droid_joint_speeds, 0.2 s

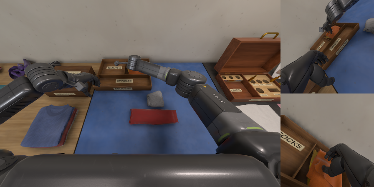R joints 72 1 -84 59 18 -60 74, 667 56 57, 31 0 -95, 95 2 31, 24, tips 15 27 124, 21 66 125, 4 66 125, -13 67 121, -28 69 109. L joints 34 70 -29 136 59 -75 37, 380 254 137, 0 0 -100, -95 31 0, 58, tips 15 -10 124, 21 -83 125, 4 -83 125, -13 -84 122, -28 -86 109. Torso joints 295. Base. Head 0 54. Camera 83 3 552, 55 0 -84, 0 -100 0

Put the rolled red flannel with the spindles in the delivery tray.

[-0.03, -0.04, -0.01, 0.00, -0.05, -0.03, 0.05, 0.75, 0.000, 0.000, 0.000, 0.000, 0.000, 0.000, 0.000, 0.000, 0.000, 0.000, 0.000, 0.000, 0.000, 0.000, 0.000, 0.00, 0.00, 0.00, 0.00, 0.00, 0.00, 0.00, 0.40, 0.000, 0.000, 0.000, 0.000, 0.000, 0.000, 0.000, 0.000, 0.000, 0.000, 0.000, 0.000, 0.000, 0.000, 0.000, 0.000, 0.000, 0.000, 0.00, 0.00, 0.00]
